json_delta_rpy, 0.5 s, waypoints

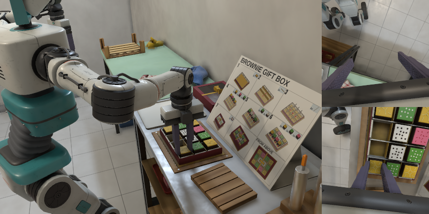R 283 -483 43, 0 0 -100, 88 -47 0, 33. L 330 290 237, 0 0 -100, 0 100 0, 128. Base. Camera -307 -999 620, 62 64 -47, 69 -72 -8

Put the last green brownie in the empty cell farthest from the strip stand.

{"right": {"position": {"x": 0.0, "y": -0.2, "z": 7.0}, "rotation": {"roll": 0.0, "pitch": -0.1, "yaw": -0.1}, "grip": 0.30}, "left": {"position": {"x": 0.2, "y": 0.1, "z": -0.1}, "rotation": {"roll": 0.2, "pitch": -0.2, "yaw": 0.0}}}
